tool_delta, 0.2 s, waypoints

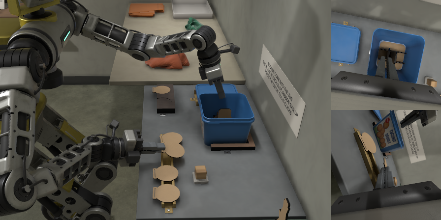R -13 661 843, 92 22 32, 26 -96 -10, 1. L 188 572 1023, 35 94 2, -3 3 -100, 7. Base. Camera 716, 0 53 85, 100 0 0

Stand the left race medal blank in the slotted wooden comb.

R493515517500493518499 L483474483508509514502 B500500500
